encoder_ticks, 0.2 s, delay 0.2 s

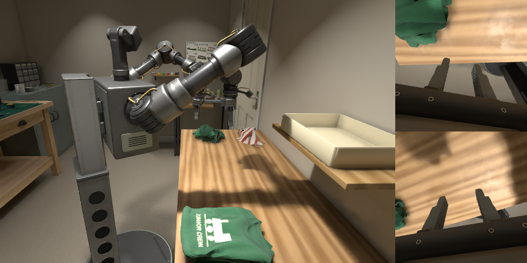R joints 132 27 -115 115 -71 27 34, 483 -203 265, 8 -1 -100, -63 -78 -4, 50. L joints 124 11 -121 102 -67 27 -52, 516 142 200, 1 11 -99, -73 -68 -8, 40. Torso joints 679. Base. Camera -172 -943 566, 51 79 -34, 85 -53 2
3549,2356,741,3355,1240,2353,2433,50,3460,2177,669,3204,1283,2358,1458,40,679,0,0,2048

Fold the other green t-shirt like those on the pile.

3550,2357,741,3354,1240,2354,2432,50,3445,2136,639,3165,1284,2338,1267,40,679,0,0,2048
